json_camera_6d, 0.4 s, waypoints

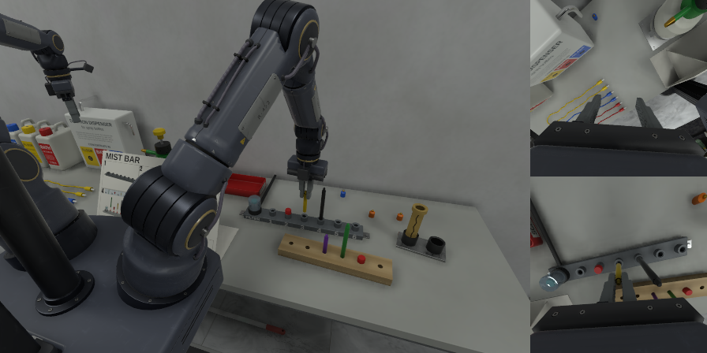R 128 56 836, 3 85 53, 90 20 -38, 10. L -646 -206 901, 3 86 52, 54 42 -73, 63. Base. Camera 613, -3 -85 -52
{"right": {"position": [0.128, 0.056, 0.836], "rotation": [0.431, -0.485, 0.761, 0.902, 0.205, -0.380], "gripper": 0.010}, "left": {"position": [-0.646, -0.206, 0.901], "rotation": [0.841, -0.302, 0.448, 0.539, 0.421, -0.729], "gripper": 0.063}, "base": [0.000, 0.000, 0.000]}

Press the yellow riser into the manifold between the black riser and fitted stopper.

{"right": {"position": [0.128, 0.076, 0.846], "rotation": [0.435, -0.477, 0.763, 0.900, 0.206, -0.384], "gripper": 0.000}, "left": {"position": [-0.646, -0.206, 0.901], "rotation": [0.841, -0.302, 0.448, 0.539, 0.422, -0.729], "gripper": 0.063}, "base": [0.000, 0.000, 0.000]}
